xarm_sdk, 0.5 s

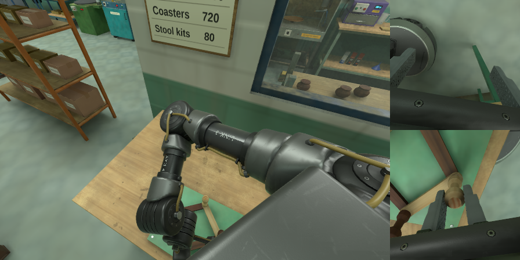R 230 -68 94, 0 1 -100, -85 52 1, 25. L 331 450 163, 0 0 -100, 99 13 0, 110. Base. Camera 118 -42 765, 59 -36 -72, -52 -85 0
right.set_servo_cartesian([229.7, -68.1, 94.1, 179.6, 0.2, -121.4])
right.set_gripper_position(196)
left.set_servo_cartesian([331.1, 450.2, 163.2, -180.0, -0.2, 97.2])
left.set_gripper_position(850)
base.move(0.0, 0.0, 0.0)

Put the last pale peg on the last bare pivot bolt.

right.set_servo_cartesian([230.6, -68.4, 93.1, 179.9, 0.1, -74.9])
right.set_gripper_position(312)
left.set_servo_cartesian([331.3, 450.2, 163.1, -180.0, -0.2, 97.2])
base.move(-0.3, 0.0, 0.0)
